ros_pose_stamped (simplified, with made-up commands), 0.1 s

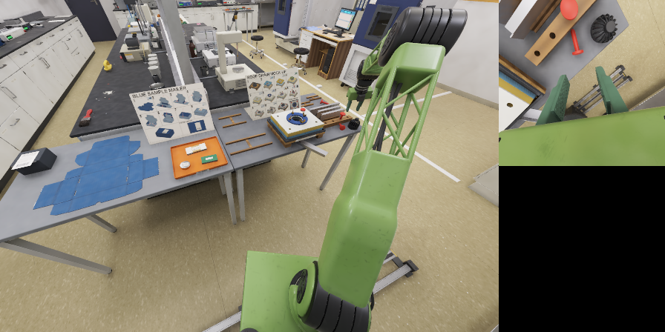R 1002 -342 164, 14 -14 -98, -1 -99 14, 47. Base. Head 5 49. Camera 17 201 704, 66 6 -75, 9 -100 0
pose: {position: {x: 1.0022, y: -0.3421, z: 0.1644}, orientation: {x: 0.995, y: 0.001, z: 0.068, w: 0.070}}
gripper: {position: 0.0465}
base: {forward: 0.0000, left: 0.0000, turn_left: 0.000}
head: {pan: 0.091, tilt: 0.850}

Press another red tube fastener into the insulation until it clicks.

pose: {position: {x: 1.0072, y: -0.3438, z: 0.1044}, orientation: {x: 0.995, y: -0.003, z: 0.076, w: 0.062}}
base: {forward: -0.0001, left: 0.0000, turn_left: 0.000}
